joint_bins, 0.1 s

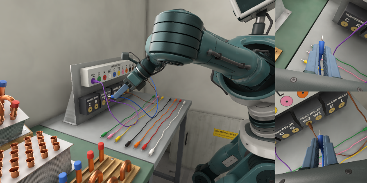R joints 117 21 -112 110 -113 83 -71, 518 -88 1058, 66 -22 -72, -31 -95 1, 11. L joints 121 58 -121 131 -126 77 -85, 477 265 1036, 67 21 -71, 29 -96 -1, 10. Torso joints 393. Base. Camera 118 815 1253, 42 -86 -30, -89 -45 2

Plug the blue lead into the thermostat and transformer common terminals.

126 119 131 116 127 122 118 0 128 132 127 129 126 122 120 0 128 128 128 128
